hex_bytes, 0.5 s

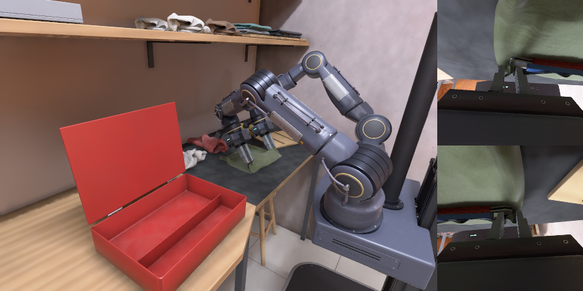R 255 432 1057, 44 82 -37, 65 0 76, 22. L 130 430 910, 43 82 -37, 65 0 76, 19. Base. Camera 471, 1 38 93, 100 -2 0

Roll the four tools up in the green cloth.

8BB8346BC80D9467F4B548807CA73F7FD89F802BAD800800800
